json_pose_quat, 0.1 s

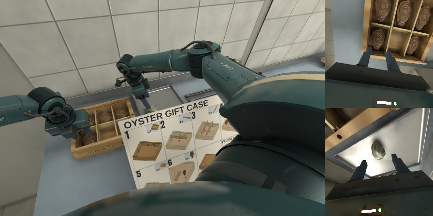R 533 -358 77, -18 -26 -95, 82 -57 0, 71. L 520 -49 116, 20 -12 -97, -41 -91 3, 42. Base. Head -42 46. Camera 90 -54 574, 52 -47 -72, -67 -74 0
{"right": {"position": [0.533, -0.358, 0.077], "rotation": [0.074, 0.873, 0.460, -0.141], "gripper": 0.071}, "left": {"position": [0.520, -0.049, 0.116], "rotation": [0.039, 0.971, -0.207, 0.110], "gripper": 0.042}, "base": [0.000, 0.000, 0.000], "head": [-0.734, 0.798]}

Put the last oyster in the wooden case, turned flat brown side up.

{"right": {"position": [0.523, -0.373, 0.051], "rotation": [0.076, 0.866, 0.475, -0.139]}, "left": {"position": [0.516, -0.053, 0.152], "rotation": [0.115, 0.935, -0.292, 0.166]}}
